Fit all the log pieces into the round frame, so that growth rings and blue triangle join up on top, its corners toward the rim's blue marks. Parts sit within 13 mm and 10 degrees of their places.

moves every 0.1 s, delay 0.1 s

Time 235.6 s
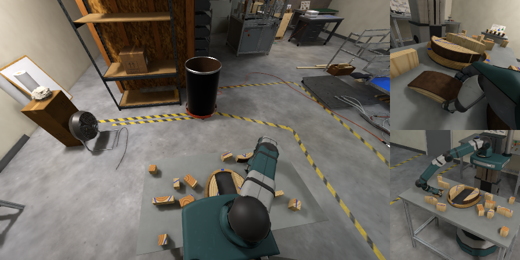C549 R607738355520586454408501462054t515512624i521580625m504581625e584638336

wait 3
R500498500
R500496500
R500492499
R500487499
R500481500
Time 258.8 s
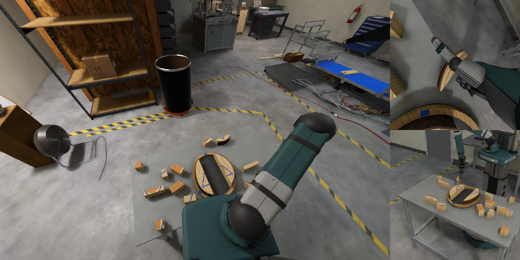C549 R584727325464580548547560435000t613556554i522552577m505552579e592580323

R500515500t500499502
R500507499t499499502
hold
R500500500
Rt499501501
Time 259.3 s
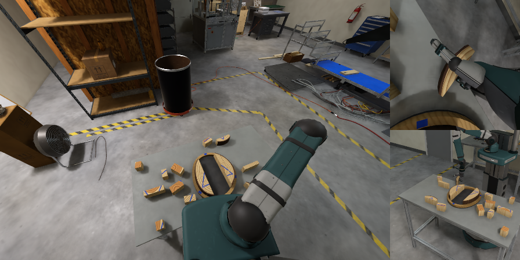C549 R584735325464580548547560435000t612555558i522552577m505552579e595588325

Rt499487510
Rt497487514
Rt494495515
Rt483514516
Rt481518512
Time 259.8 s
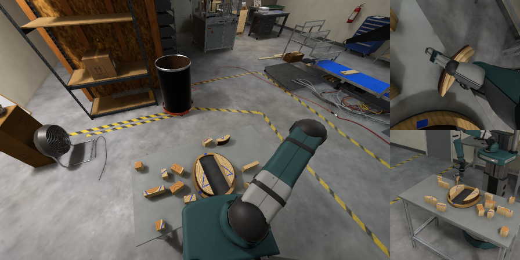C549 R584735325464580548547560435000t607545573i522552577m505552579e595588325

Rt480518509
Rt479518503
Rt479517499
Rt479516497
Rt479514494
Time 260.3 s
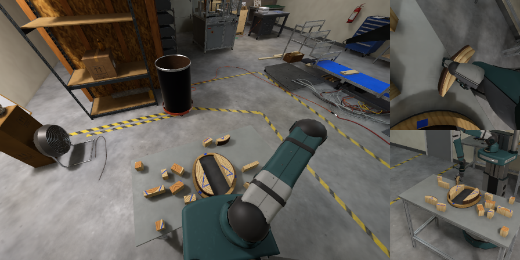C549 R584735325464580548547560435000t575575583i522552577m505552579e595588325

Rt479512492
Rt479512491
Rt478511492
Rt486506498
Rt490503501
